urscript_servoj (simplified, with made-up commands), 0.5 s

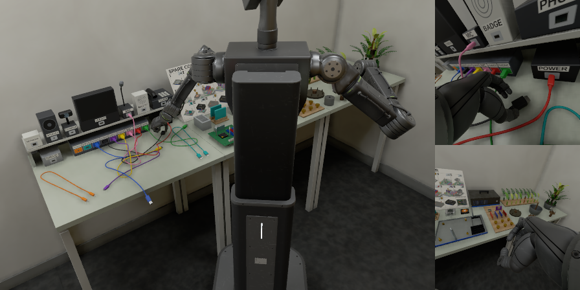R joints -15 50 20 127 66 -67 34, 423 -301 262, 4 50 -87, 100 -9 0, 8, tips 15 25 91, 15 55 92, 5 36 62, -8 34 56, -18 33 50. L joints 81 6 144 86 3 -22 -84, 430 528 32, 29 -1 -96, -4 -100 0, 31, tips 13 -17 104, 20 -61 105, 5 -61 106, -9 -34 55, -18 -32 50. Torso joints 823. Base. Camera -1088 1 935, 83 13 -54, 12 -99 -5
right: servoj([-0.2700, 0.8779, 0.3529, 2.2197, 1.1581, -1.1610, 0.5852])
right: rq_move(229)
right: set_thumb([0.015, 0.025, 0.091])
right: set_index([0.015, 0.055, 0.092])
right: set_middle([0.005, 0.036, 0.062])
right: set_ring([-0.008, 0.034, 0.056])
right: set_little([-0.018, 0.033, 0.050])
left: servoj([1.4133, 0.1038, 2.5073, 1.5035, 0.0485, -0.3867, -1.4597])
left: rq_move(157)
left: set_thumb([0.013, -0.017, 0.104])
left: set_index([0.020, -0.061, 0.105])
left: set_middle([0.005, -0.061, 0.106])
left: set_ring([-0.009, -0.034, 0.055])
left: set_little([-0.018, -0.032, 0.050])
set_torso([0.823])
set_base([0.000, 0.000, 0.0000])

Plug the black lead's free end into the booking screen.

left: servoj([1.3576, 0.0938, 2.5027, 1.4425, 0.0898, -0.3529, -1.4407])
left: rq_move(156)
left: set_thumb([0.013, -0.017, 0.105])
left: set_index([0.019, -0.062, 0.105])
